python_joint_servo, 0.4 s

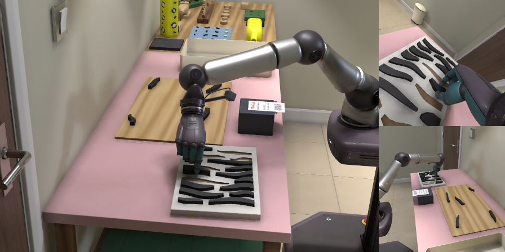R joints -42 56 -20 45 53 70 -78, 555 467 39, 0 0 -100, -11 99 0, 5, tips 15 33 125, 16 61 125, 7 45 62, -10 43 56, -22 42 51. Torso joints 468. Base. Camera 428 1778 774, 10 -90 -42, -99 -12 2
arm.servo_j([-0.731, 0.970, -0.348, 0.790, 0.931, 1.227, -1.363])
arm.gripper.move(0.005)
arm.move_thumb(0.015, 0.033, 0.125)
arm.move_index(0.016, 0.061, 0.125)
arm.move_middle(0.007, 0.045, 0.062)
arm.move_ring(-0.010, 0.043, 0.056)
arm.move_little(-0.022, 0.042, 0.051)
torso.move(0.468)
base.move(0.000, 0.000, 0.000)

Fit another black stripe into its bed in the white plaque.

arm.servo_j([-0.731, 0.977, -0.342, 0.805, 0.933, 1.210, -1.377])
arm.gripper.move(0.000)
arm.move_thumb(0.017, 0.042, 0.122)
arm.move_index(0.017, 0.053, 0.122)
arm.move_ring(-0.010, 0.043, 0.055)
arm.move_little(-0.021, 0.042, 0.051)
